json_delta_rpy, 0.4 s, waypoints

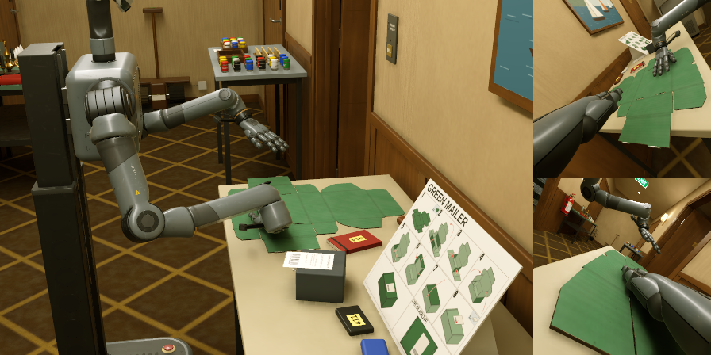R 467 -91 753, -2 35 -94, 11 93 35, 31, tips 58 103 74, 34 144 94, 6 156 97, -22 148 93. L 504 304 875, 16 -18 -97, -61 76 -24, 28, tips 58 -103 74, 33 -142 97, 6 -153 101, -22 -144 97. Base. Camera 253 -1782 1605, 12 93 -36, 99 -14 -2

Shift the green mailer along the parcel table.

{"right": {"position": {"x": -47.4, "y": -0.4, "z": -6.0}, "rotation": {"roll": -1.4, "pitch": 0.8, "yaw": 0.4}, "grip": 0.16, "index": {"index_x": -0.7, "index_y": -2.0, "index_z": 2.3}, "middle": {"middle_x": 0.0, "middle_y": -5.4, "middle_z": 5.4}, "ring": {"ring_x": 0.5, "ring_y": -4.5, "ring_z": 6.1}}, "left": {"position": {"x": 12.8, "y": 2.0, "z": -32.8}, "rotation": {"roll": -2.0, "pitch": -1.2, "yaw": -2.8}, "thumb": {"thumb_x": 0.4, "thumb_y": -0.1, "thumb_z": 0.0}, "index": {"index_x": -0.4, "index_y": 0.1, "index_z": 0.3}, "middle": {"middle_x": 0.0, "middle_y": 0.7, "middle_z": 0.7}, "ring": {"ring_x": -0.2, "ring_y": -0.1, "ring_z": -0.3}}}
